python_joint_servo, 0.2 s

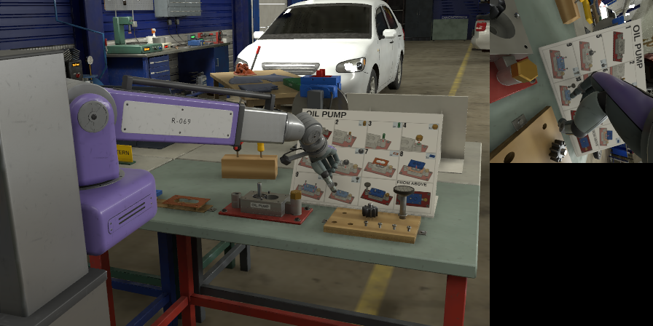R joints 33 78 118 23 -37 -73, 675 -357 93, 15 -44 -89, 95 31 1, 28, tips 15 15 122, 15 80 123, 6 36 87, -8 31 78, -19 32 70. Torso joints 659. Base. Camera -775 -639 563, 90 34 -27, 34 -94 -3
arm.servo_j([0.570, 1.365, 0.118, 0.401, -0.642, -1.278])
arm.gripper.move(0.028)
arm.move_thumb(0.015, 0.015, 0.122)
arm.move_index(0.015, 0.080, 0.123)
arm.move_middle(0.006, 0.036, 0.087)
arm.move_ring(-0.008, 0.031, 0.078)
arm.move_little(-0.019, 0.032, 0.070)
torso.move(0.659)
base.move(0.000, 0.000, 0.000)

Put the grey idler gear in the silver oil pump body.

arm.servo_j([0.610, 1.361, 0.132, 0.212, -0.584, -1.030])
arm.move_ring(-0.008, 0.030, 0.077)
arm.move_little(-0.018, 0.032, 0.071)
